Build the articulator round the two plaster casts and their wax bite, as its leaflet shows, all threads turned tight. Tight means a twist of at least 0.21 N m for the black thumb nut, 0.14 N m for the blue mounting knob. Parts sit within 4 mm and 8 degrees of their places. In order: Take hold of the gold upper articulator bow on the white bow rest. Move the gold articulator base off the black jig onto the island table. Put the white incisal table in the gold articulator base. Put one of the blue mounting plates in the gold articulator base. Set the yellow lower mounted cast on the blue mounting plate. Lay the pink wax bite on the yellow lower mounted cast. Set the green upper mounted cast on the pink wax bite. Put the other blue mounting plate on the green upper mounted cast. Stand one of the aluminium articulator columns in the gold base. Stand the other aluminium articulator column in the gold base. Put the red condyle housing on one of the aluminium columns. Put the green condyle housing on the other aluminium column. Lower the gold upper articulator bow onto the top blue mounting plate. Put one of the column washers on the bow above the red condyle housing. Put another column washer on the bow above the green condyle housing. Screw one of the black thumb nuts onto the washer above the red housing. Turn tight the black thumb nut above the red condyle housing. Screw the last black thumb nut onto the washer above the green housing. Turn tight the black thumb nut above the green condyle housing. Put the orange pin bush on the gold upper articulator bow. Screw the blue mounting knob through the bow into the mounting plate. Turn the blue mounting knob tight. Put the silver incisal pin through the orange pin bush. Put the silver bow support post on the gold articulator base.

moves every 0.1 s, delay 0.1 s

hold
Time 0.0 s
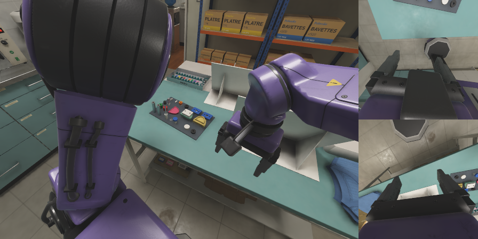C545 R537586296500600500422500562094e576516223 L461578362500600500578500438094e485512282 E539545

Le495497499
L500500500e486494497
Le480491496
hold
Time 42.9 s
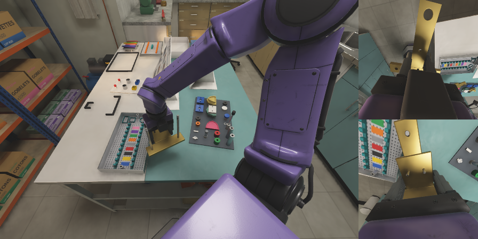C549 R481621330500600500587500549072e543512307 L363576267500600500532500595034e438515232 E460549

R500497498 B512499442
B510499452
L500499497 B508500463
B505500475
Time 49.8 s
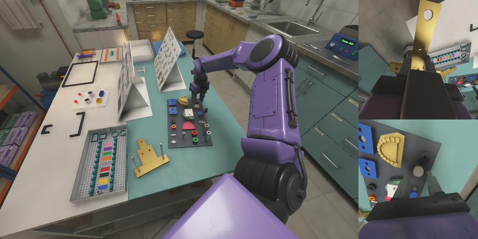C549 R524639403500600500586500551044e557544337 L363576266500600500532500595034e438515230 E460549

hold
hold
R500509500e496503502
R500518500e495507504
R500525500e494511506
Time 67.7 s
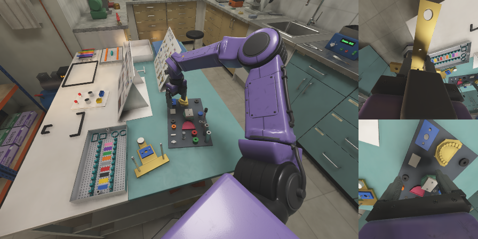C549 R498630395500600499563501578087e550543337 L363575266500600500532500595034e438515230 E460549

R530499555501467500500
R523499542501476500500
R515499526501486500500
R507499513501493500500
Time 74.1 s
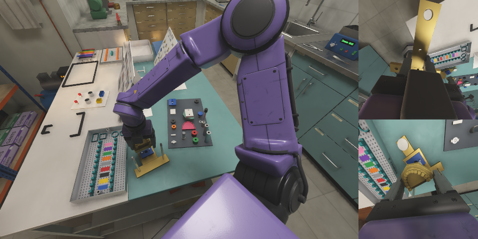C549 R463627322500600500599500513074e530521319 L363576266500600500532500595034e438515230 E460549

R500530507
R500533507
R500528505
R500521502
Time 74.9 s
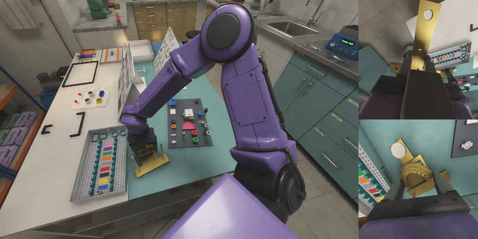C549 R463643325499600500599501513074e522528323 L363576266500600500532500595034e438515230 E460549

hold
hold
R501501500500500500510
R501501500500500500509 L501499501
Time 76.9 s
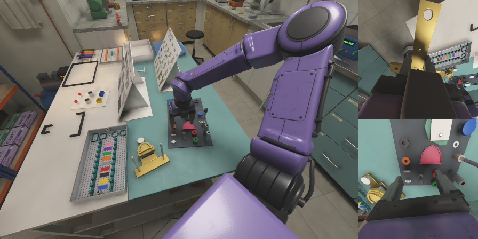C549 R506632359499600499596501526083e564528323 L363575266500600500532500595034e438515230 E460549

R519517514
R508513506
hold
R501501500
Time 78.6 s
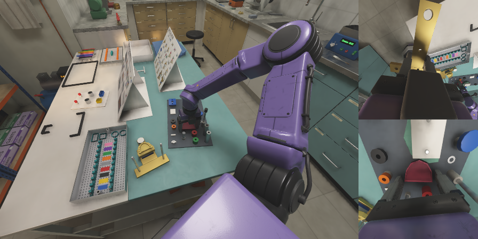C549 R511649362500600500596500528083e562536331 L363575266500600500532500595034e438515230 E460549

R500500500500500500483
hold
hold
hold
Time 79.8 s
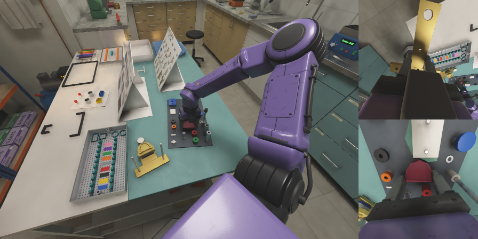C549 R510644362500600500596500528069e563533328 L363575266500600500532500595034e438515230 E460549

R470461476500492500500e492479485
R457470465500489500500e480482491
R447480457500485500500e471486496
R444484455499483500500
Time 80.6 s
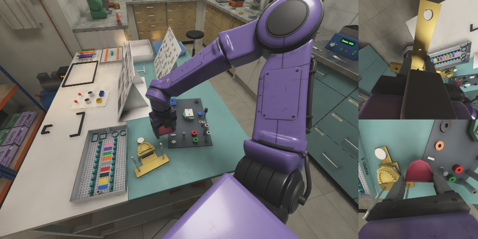C549 R479628337501600500582499558069e546524323 L363575266500600500532500595034e438515230 E460549

R453487462499487501500
R462490470499491501500
R474493479500494501500
R484495487
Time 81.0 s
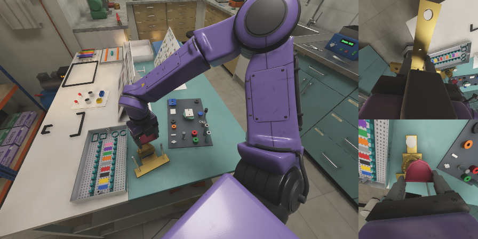C549 R465624325501600500574499568069e535523321 L363576266500600500532500595034e439515230 E460549

R492497493
hold
R499500499
hold
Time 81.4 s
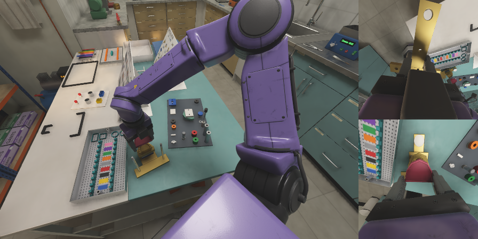C549 R463623323500600500573500568069e533522321 L363576266500600500532500595034e438515230 E460549

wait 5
R500511500
R500523500
R501532500
R501532500
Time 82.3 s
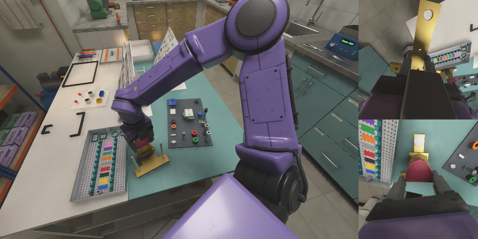C549 R463628323500600500573500568069e530525323 L363575266500600500532500595034e438515230 E460549

R501525500
R500518499
R500510499
hold
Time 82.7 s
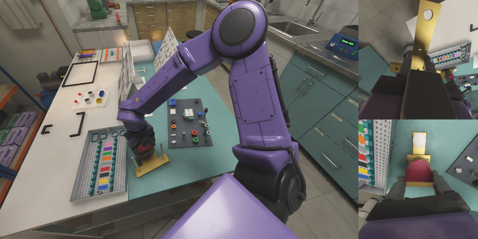C549 R463636323500600500573500568069e527527324 L363576266500600500532500595034e438515230 E460549

hold
hold
R501500500500500500510
R501500500500500500509
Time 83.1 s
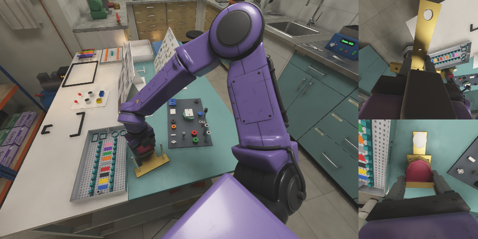C549 R463637323500600500573500568079e527528324 L363576266500600500532500595034e438515230 E460549

R500500500
R500500500
R500494500
R501482501500499500500e509492495
R509475510500495500500e521491496
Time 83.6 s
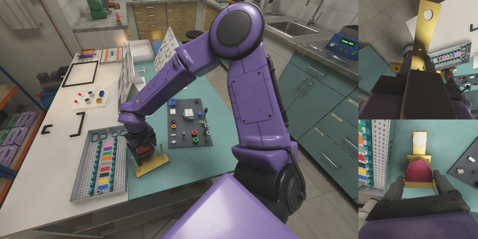C549 R463636323500600500573500568078e528527324 L363576266500600500532500595034e438515230 E460549

R522476526500490500500e534494501
R535484541500484500500e543501507
R543492551499479500500e547506510
R546497554500475500488
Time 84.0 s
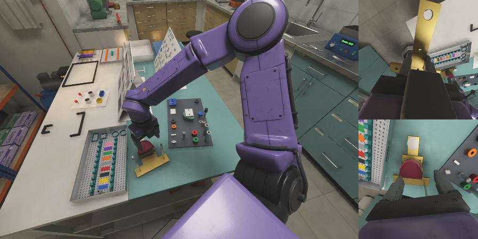C549 R470629333500600500564500577078e541526326 L363575266500600500532500595034e438515230 E460549

R547500555500473499500
R547500556501472499500
R547500556500472499500
R547500556500472499500
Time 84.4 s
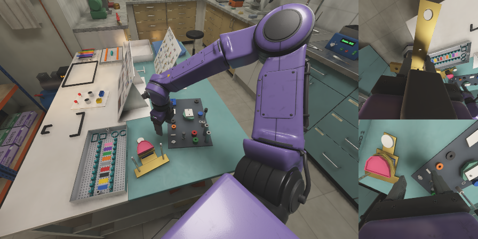C549 R486628351500600500537500593066e556531328 L363575266500600500532500595034e438515230 E460549

R548500556500472499500e528514503
R547500556501474499500e523513502
R546500554501477500500e519513502
R540500547501481500500
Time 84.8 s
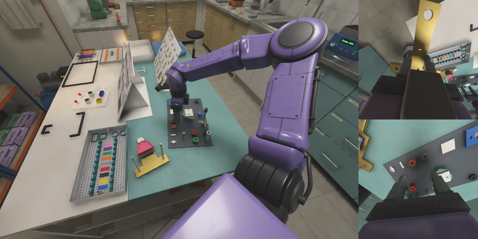C549 R501628370500600499506501600066e565536330 L363575266500600500532500595034e438515230 E460549

R532500537501486499500
R521500525501492499500
R511500513
R504499505
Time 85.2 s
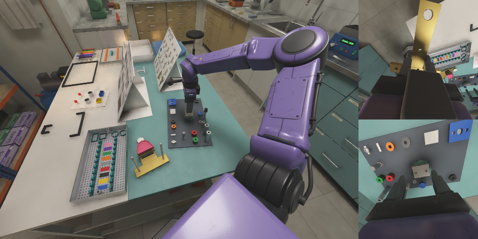C549 R511628382500600500490500600066e568539330 L363575266500600500532500595034e438515230 E460549

hold
R500499500500500500500
hold
hold
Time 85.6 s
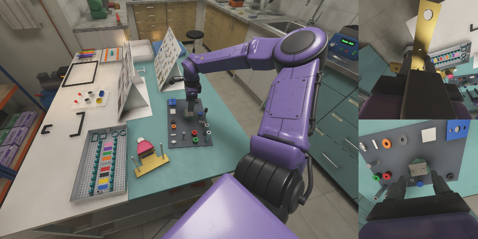C549 R512628383500600500490500599066e568539330 L363575266500600500532500595034e438515230 E460549

hold
R500508500
R500517500
R500526500
R500530500
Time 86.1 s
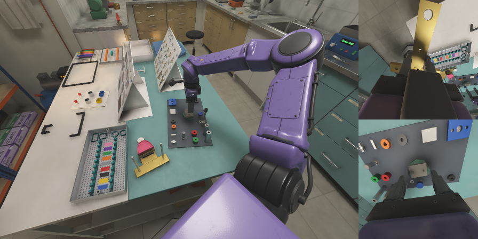C549 R512632383500600500490500599066e567541332 L363575266500600500532500595034e438515230 E460549

R500528500
R500523500
R500516500
R500511500
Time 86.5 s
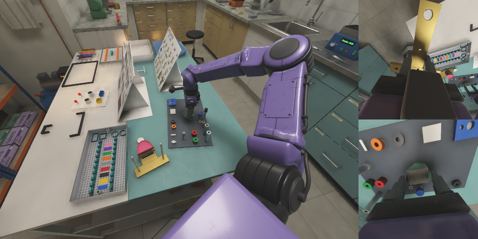C549 R512641383500600500490500599066e566544334 L363575266500600500532500595034e438515230 E460549

R500506499
R500503500
hold
hold
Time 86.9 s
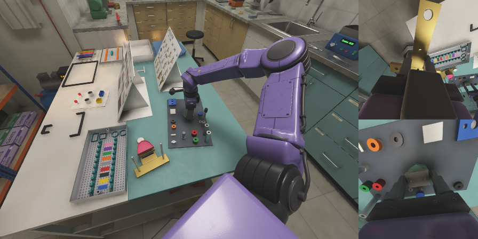C549 R511643383500600500490500599066e565545335 L363575266500600500532500595034e438515230 E460549

hold
R500500499500499500482
hold
hold
hold
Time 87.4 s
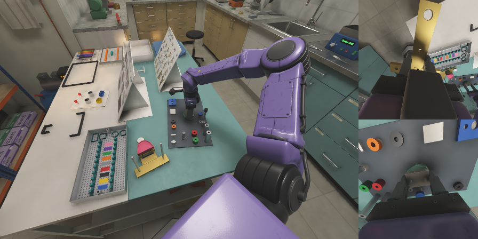C549 R511643383500600500489500599054e565545335 L363575266500600500532500595034e438515230 E460549

hold
R500499500500500500492
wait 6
R500490499500501500500
R498482496500503500500
R489474487500508500500
R478472475500513500500e494479490
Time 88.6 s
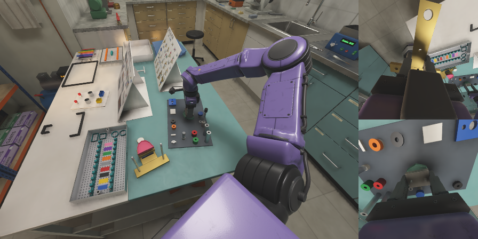C549 R511639383500600500491500600054e566543333 L363575266500600500532500595034e438515229 E460549

R466473462500520500500
R458476454500525500500
R454478449500529500500
R453479448500531500500
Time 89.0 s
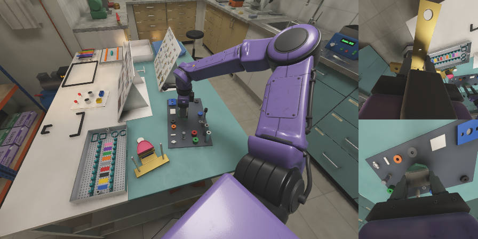C549 R500631370500600500515500599054e561535330 L363575266500600500532500595034e438515230 E460549

R454479448499533500500
R454480448499534500500e470478489
R453480447499534501500e467478487
R453480448500533501500
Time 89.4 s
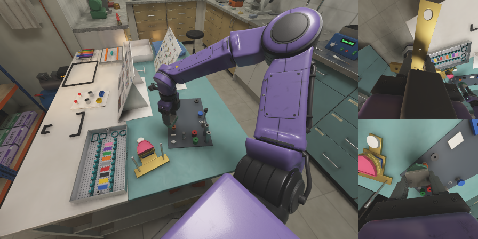C549 R484624353501600500551500586054e551527326 L363575266500600500532500595034e438515230 E460549

R454480448500531501500
R456480451500528500500
R462483457499522500500
R469486466499516500500
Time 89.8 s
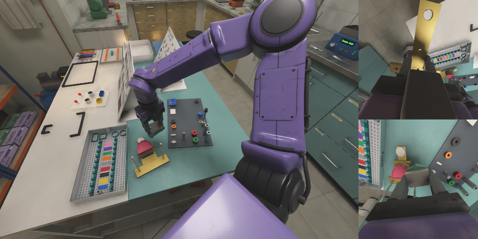C549 R469617335501600501578499562054e540521321 L363576266500600500532500595034e438515230 E460549

R478491476499510501500
R486494485500506501500
R493497492
hold
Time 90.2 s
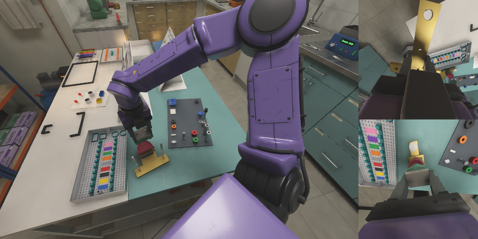C549 R462615327500600500585500552054e535520318 L363576266500600500532500595034e438515230 E460549

hold
hold
hold
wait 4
R500511500
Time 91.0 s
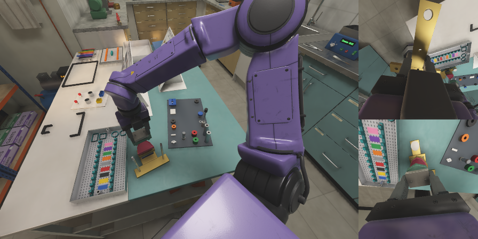C549 R461614327500600500585500552054e535520318 L363576266500600500532500595034e438515230 E460549

R500522500500501500500e490505504
R501531499e487507505
R500530500e487507505
R501525499
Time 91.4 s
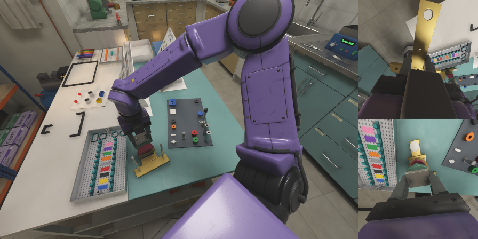C549 R461623327500600500586500551054e531522320 L363575266500600500532500595034e438515230 E460549

R501518500
R501510499
hold
hold
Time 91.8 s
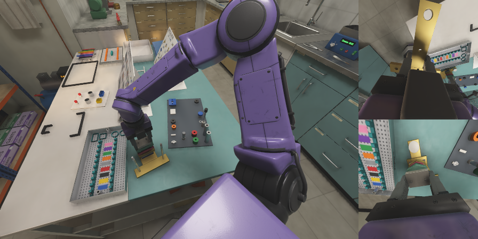C549 R461628327500600500586500551054e529524321 L363575266500600500532500595034e438515230 E460549

hold
R500500500500500500510
R500500500500500500508
R501498500
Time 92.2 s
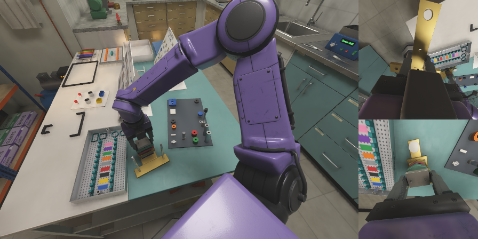C549 R461628327500600500586500551062e529524321 L363575266500600500532500595034e438515230 E460549

R501487500
R502476504500498500500
R506470518500493500500
R512473536500487500500
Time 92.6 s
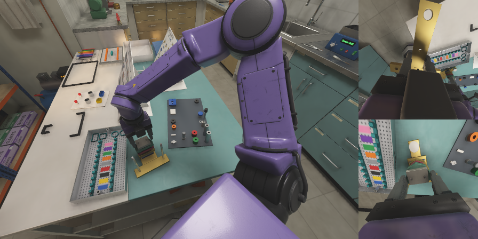C549 R462622328500600500584500553062e533522321 L363576266500600500532500595034e438515230 E460549

R518487554500481500500
R521502565500477500506e518516519
R523514569500474500500e512521521
R522517570500472500500
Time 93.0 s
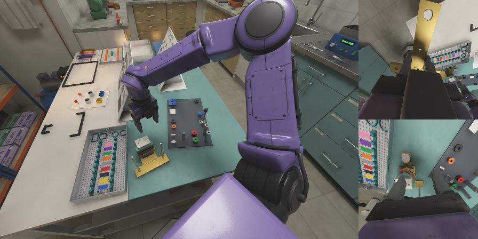C549 R468620348500600499569501573068e539527326 L363575266500600500532500595034e438515230 E460549

R522517570500471500500
R523517570501470500500
R523517570501470500500
R523518570501470500500
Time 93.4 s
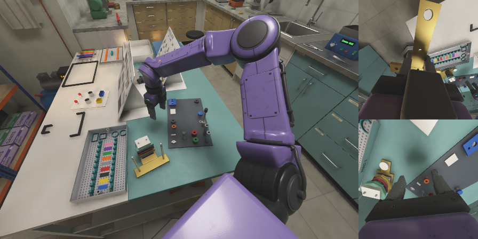C549 R475626372500600499540501592068e542536334 L363575266500600500532500595034e438515230 E460549

R523517570501471500500
R523517570501473500500
R522516568501475500500
R520516564501478500500
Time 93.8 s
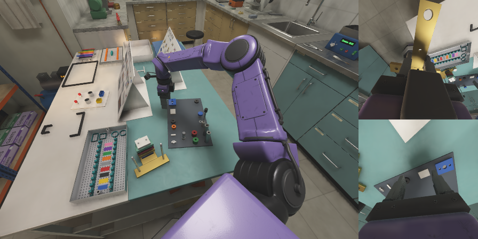C549 R483631396500600499508501600068e538548340 L363575266500600500532500595034e438515230 E460549

R516513553501483500500
R511510539501489501500
R506505522
hold
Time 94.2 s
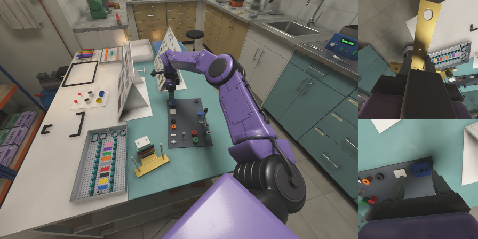C549 R488635411500600499492501600068e532560342 L363575266500600500532500595034e438515229 E460549

R500500502501499500500
hold
hold
hold
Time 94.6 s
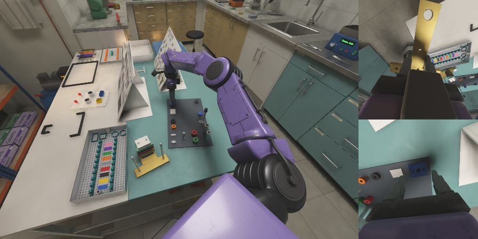C549 R487635411500600500491500600068e531560343 L363575266500600500532500595034e438515230 E460549

hold
hold
R500510500
R500520500
R500529500
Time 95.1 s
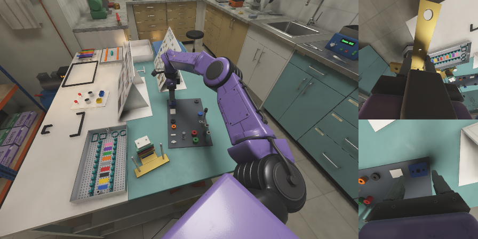C549 R487637412500600500491500600068e531562343 L363575266500600500532500595034e438515230 E460549

R499528501
R500523500
R500516500
hold
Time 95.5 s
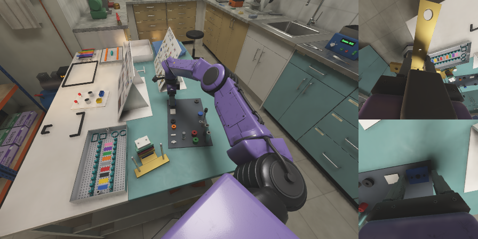C549 R487646411500600499491501600068e530567343 L363575266500600500532500595034e438515230 E460549

R500504500
hold
R500500500
hold
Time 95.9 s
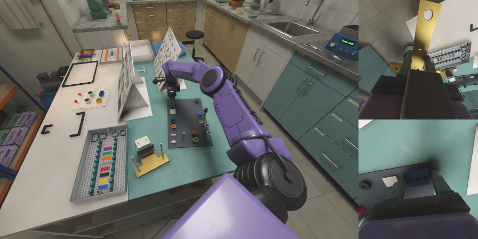C549 R487648412500600500491500600068e529567344 L363575266500600500532500595034e438515230 E460549

R501499500501500500483
hold
hold
hold
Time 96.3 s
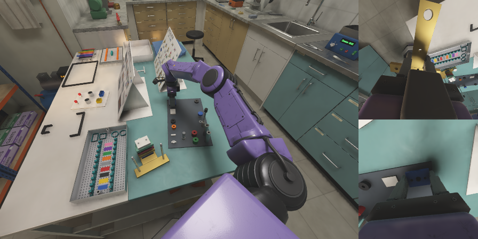C549 R487648412500600500491500600055e530567344 L363575266500600500532500595034e438515230 E460549

R500500499499500500494
hold
hold
hold
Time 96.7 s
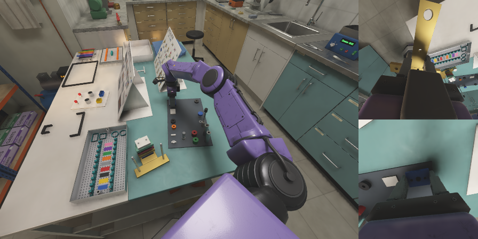C549 R487648411500600500491500600055e530567344 L363575266500600500532500595034e438515230 E460549

R500490500501501500500
R499480497501502500500
R496467487500507500500e510468495
R492461473499512500500
R487462456499517500500
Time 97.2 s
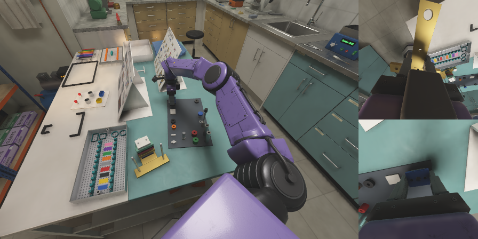C549 R486641409500600500496500600055e533559342 L363576266500600500532500595034e438515229 E460549

R483468442500521500500
R480474433499524500500
R479477431499526500500
R479478430499528500500e508463480
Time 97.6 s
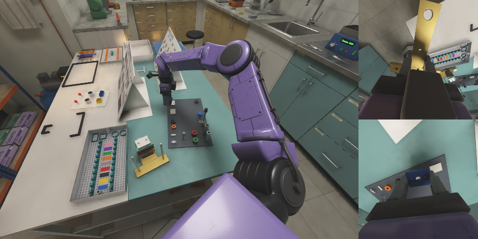C549 R481630391500600501520499598055e540543338 L363576266500600500532500595034e438515230 E460549

R478478430499528499500
R479477430499529499500 L501499500
R479477430499529500500
R479477431499529500500
